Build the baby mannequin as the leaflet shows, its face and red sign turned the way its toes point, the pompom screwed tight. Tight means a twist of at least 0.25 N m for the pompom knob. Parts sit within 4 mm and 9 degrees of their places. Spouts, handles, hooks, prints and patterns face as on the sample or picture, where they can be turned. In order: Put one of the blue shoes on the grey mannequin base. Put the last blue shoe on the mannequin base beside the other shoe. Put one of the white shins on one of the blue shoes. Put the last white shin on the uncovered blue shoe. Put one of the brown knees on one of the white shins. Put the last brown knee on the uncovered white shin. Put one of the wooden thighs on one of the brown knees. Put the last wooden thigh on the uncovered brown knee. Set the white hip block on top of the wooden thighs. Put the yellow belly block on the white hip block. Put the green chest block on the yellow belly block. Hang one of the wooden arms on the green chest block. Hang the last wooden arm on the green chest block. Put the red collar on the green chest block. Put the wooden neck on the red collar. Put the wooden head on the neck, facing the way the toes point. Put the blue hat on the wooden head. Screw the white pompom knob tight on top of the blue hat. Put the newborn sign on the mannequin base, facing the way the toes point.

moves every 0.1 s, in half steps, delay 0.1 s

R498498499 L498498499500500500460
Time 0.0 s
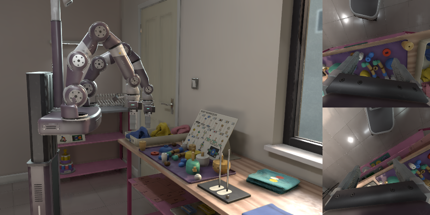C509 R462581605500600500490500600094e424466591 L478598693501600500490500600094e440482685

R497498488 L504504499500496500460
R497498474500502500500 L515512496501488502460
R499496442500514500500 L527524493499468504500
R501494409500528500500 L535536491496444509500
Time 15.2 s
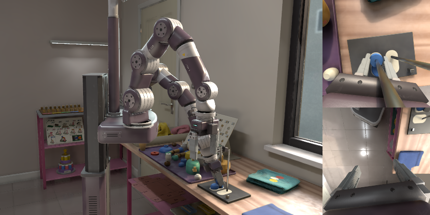C509 R537583500499600500578500563094e503470525 L572643582538592510524500403035e518533601

hold
L499498502500500500511
hold
hold
hold
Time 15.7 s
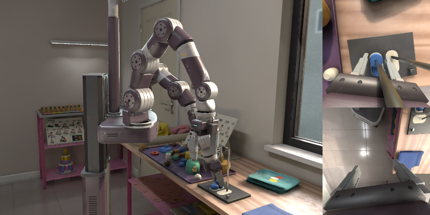C509 R537583500499600500578500563094e503470525 L572643582538592510524500403046e519533601

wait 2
L498480501
L498458501
L498420501
L499388502
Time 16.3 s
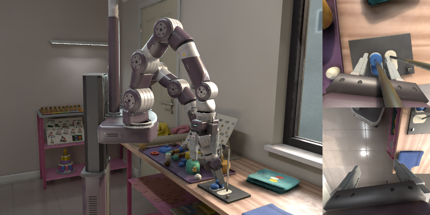C509 R537583500499600500578500563094e503470525 L571638582538592510524500403046e518526602

Re501500502 L499362502e478390518
L499358502
L499360502
L497372505
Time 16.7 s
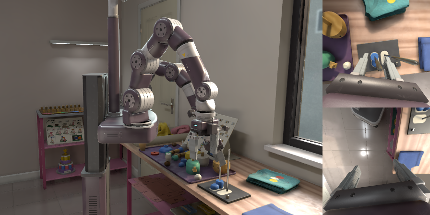C509 R536583500499600500578500563094e503470525 L571610582539592509524500403046e512503606

L498400515
L498426532501496502500
L494460572501488502500
L488488613502482499500
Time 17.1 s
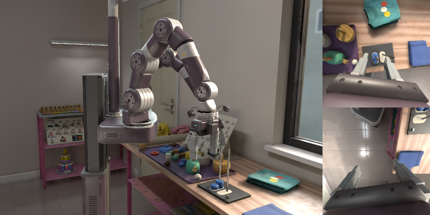C509 R537583500499600500578500563094e503470525 L571591586538592510525500403046e508491613

L480516636502474499500
L471532640500468500500
Re502500499 L460544639500462500500e487514553
Re504500499 L452550633502462499500e484524550
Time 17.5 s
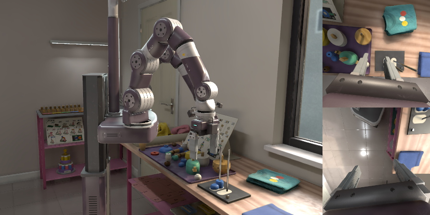C509 R537583500499600500578500563094e503470525 L567595613536592516543499410046e506490625

Re504498499 L443556631502460499500e482532548
L437560628502458499500
L429564622502458499500e492534541
Re502500499 L425566615502460499500e498536540
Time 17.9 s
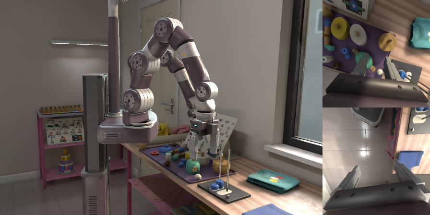C509 R537583500499600500578500563094e503470525 L556607639530592526567499425046e503496634

Re502496499 L419572608502462499500e496542540
Re504498499 L418576598502466499500e499550542
L430576579502474499500e517552535
Re501502502 L443576557500482500500e532554529
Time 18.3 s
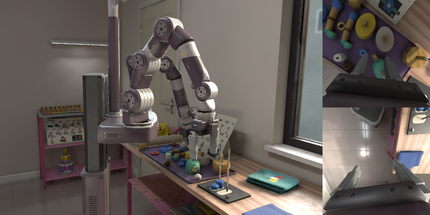C509 R536583500499600500578500563094e504470525 L540622660522592532583499444046e503506642

L464562530500490500500e536548519
Re500502500 L483542513e525536508
L493522504e515520500
hold
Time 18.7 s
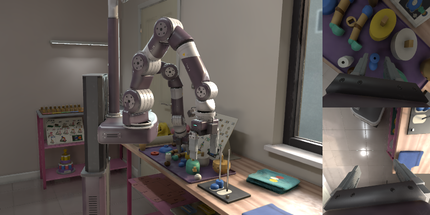C509 R537583500499600500578500563094e503470525 L534634666520592534586499450046e509513645

hold
hold
hold
hold
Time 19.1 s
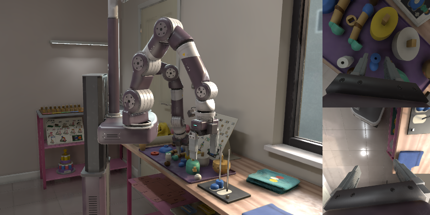C509 R537583500499600500578500563094e503470525 L534634666520592534586499450046e509513645

hold
L498514501500498500500
Re502500499 L498530501e518530499
Re504500499 L498542501500498500500e525540500
Re504498499 L500544500e525542500
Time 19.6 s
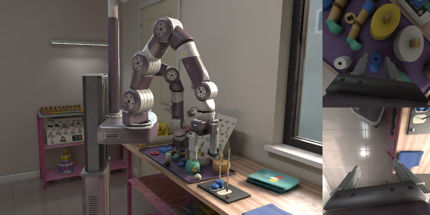C509 R536583500499600500578500563094e504470525 L534639666520592534587500451046e512518645

Re504498499 L500538500e519536501
L498524501499500498500e513524501
L496510501
hold
